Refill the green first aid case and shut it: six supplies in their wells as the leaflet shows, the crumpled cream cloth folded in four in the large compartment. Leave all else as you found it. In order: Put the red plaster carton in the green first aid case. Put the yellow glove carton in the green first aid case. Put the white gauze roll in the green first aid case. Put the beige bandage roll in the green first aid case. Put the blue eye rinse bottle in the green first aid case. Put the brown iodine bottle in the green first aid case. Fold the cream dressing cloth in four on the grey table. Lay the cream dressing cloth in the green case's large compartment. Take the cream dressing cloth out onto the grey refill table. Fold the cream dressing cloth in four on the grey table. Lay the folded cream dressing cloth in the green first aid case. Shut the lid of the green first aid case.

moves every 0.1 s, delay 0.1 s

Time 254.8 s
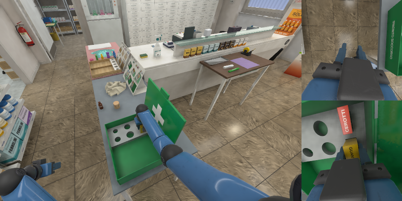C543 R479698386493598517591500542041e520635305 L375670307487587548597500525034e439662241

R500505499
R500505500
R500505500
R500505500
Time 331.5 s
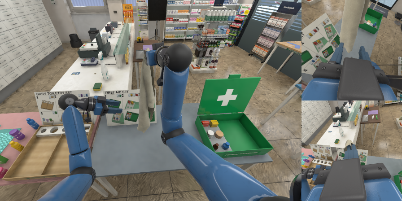C543 R495558384466534587593501536002e521618320 L455623367579550535540500408050e427646288

hold
hold
hold
hold
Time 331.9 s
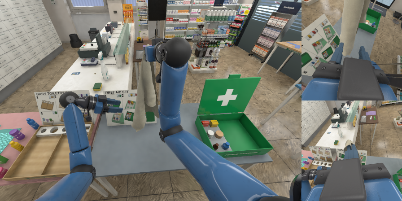C543 R495555384468534588594501534002e518614321 L456623367580550533539500408050e427645289

hold
hold
hold
hold
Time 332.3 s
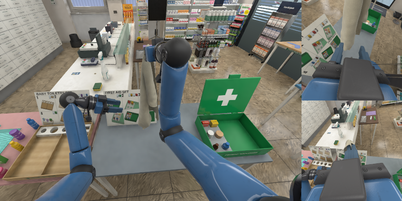C543 R495556384468534588594500534002e518614321 L455623367580550533539500408050e427645289

hold
hold
hold
hold
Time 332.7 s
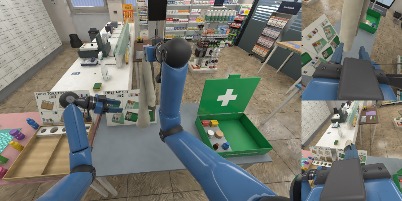C543 R495556384467534588594501534002e518614321 L455623367580550534539500408050e427645289

hold
hold
hold
hold
